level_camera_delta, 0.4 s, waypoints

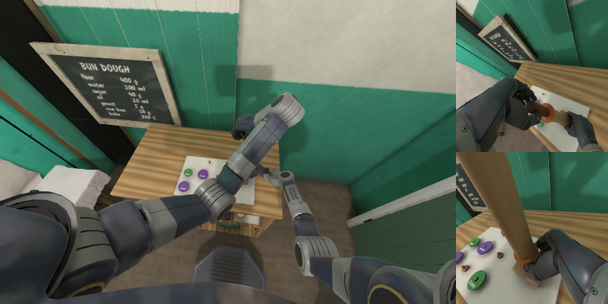R 80 766 414, -74 67 -3, -4 0 100, 11, tips 16 30 124, 16 65 125, 6 45 62, -10 43 56, -22 42 51. L 75 483 420, 0 100 1, 73 0 -68, 28, tips 15 -24 124, 21 -67 126, 4 -67 126, -12 -69 122, -27 -71 109. Base. Head 8 54. Camera 840, 0 81 59, 100 0 0

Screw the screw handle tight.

R500499500500500500489t503536483i507463480m500499501r500499500l500500500 L500500499500485501479t500489498i499509498m500505499r500510500l500512500 B500500500
